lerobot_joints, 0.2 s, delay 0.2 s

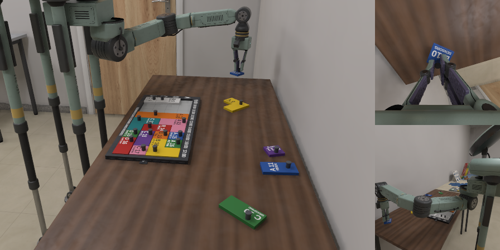R joints -64 97 84 72 85 98 102, 774 281 79, 0 0 -100, -93 36 0, 12. Torso joints 548. Base. Camera 665 -1265 517, -8 89 -44, 100 10 1
{"j1.pos": -63.6, "j2.pos": 96.8, "j3.pos": 83.9, "j4.pos": 72.3, "j5.pos": 85.4, "j6.pos": 97.8, "j7.pos": 101.5, "grip.pos": 10, "t1.pos": 547.9, "forward.pos": 0.0, "left.pos": 0.0, "turn_left.pos": 0.0}

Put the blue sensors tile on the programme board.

{"j1.pos": -63.6, "j2.pos": 96.9, "j3.pos": 83.9, "j4.pos": 72.4, "j5.pos": 85.4, "j6.pos": 97.8, "j7.pos": 101.5, "grip.pos": 0, "t1.pos": 547.9, "forward.pos": -5.7, "left.pos": -44.0, "turn_left.pos": 1.4}
